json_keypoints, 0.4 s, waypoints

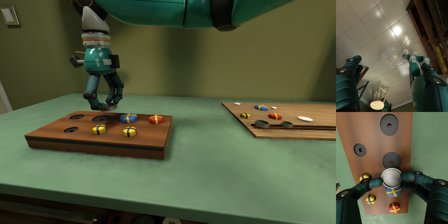R 554 -164 74, 0 0 -100, 66 -75 0, 34, tips 0 -27 129, 12 24 130, -12 24 130. L 272 425 312, -1 1 -100, 12 -99 -1, 126, tips 0 75 145, 12 -74 147, -12 -74 147. Base. Head -40 21. Camera 171 -60 197, 71 -60 -36, -64 -77 0
{"right": {"points": [553.4, -164.0, 194.5, 536.0, -144.4, 74.3, 571.6, -184.4, 74.6], "thumb": [0.0, -26.6, 129.4], "index": [11.5, 24.0, 130.4], "middle": [-11.5, 24.1, 130.3]}, "left": {"points": [272.4, 424.0, 431.7, 280.4, 352.4, 311.1, 263.1, 497.5, 312.4], "thumb": [0.0, 75.1, 145.4], "index": [11.5, -74.1, 146.5], "middle": [-11.5, -74.1, 146.5]}, "base": [0.0, 0.0, 0.000], "head": [-0.698, 0.368]}

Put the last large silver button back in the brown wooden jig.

{"right": {"points": [553.2, -164.1, 188.5, 540.8, -150.2, 68.4, 566.4, -179.0, 68.6], "thumb": [0.0, -22.7, 128.0], "index": [11.5, 20.3, 129.2], "middle": [-11.5, 20.4, 129.1]}, "left": {"points": [272.2, 423.8, 431.8, 280.2, 352.3, 311.2, 262.9, 497.4, 312.5]}, "base": [-0.2, -0.2, 0.000]}
